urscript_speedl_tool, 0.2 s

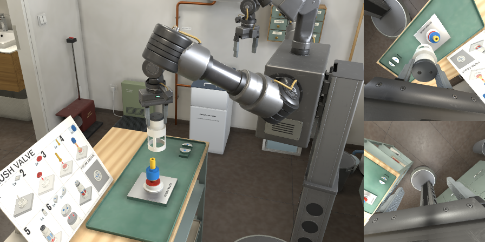R 303 456 1535, 0 100 0, 80 0 61, 110. L -80 574 1066, 0 100 0, -94 0 -33, 50. Camera 838, 1 47 88, 100 -2 0

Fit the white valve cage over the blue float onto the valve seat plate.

speedl(in_tool([0.000, 0.000, 0.000, 0.00, 0.00, 0.00]), a=5) # right
rq_move(0) # right
speedl(in_tool([0.134, 0.085, -0.054, 0.01, -0.02, -1.40]), a=5) # left
rq_move(152) # left
